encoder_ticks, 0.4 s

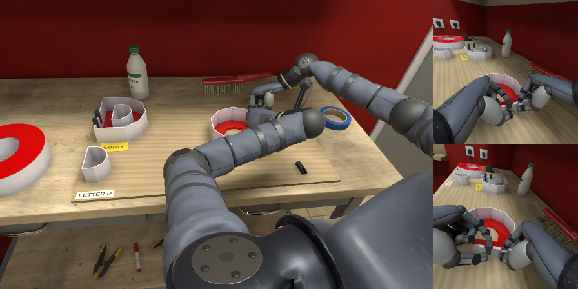R joints 70 27 -66 59 103 -66 -19, 638 -91 53, -31 29 -91, 67 75 1, 0, tips 15 32 124, 18 46 124, 6 46 62, -10 43 55, -22 42 51. L joints 63 -1 -80 88 4 -107 147, 593 -79 78, 63 -30 -71, -47 -88 -5, 11, tips 15 -28 125, 15 -65 126, 7 -43 72, -10 -40 66, -22 -40 58. Torso joints 709. Base. Camera -5 281 587, 69 -27 -67, -31 -95 6
2845,2361,1298,2725,3219,1301,1830,0,15,32,124,18,46,124,6,46,62,-10,43,55,-22,42,51,2767,2033,1138,3048,2097,826,3721,11,15,-28,125,15,-65,126,7,-43,72,-10,-40,66,-22,-40,58,709,0,0,2048

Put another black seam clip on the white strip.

2845,2360,1298,2724,3219,1301,1830,0,15,31,124,18,47,124,6,46,62,-10,43,56,-21,41,51,2774,2036,1147,3068,2101,807,3713,11,15,-28,125,15,-64,126,7,-44,74,-10,-40,66,-21,-39,60,709,0,0,2048
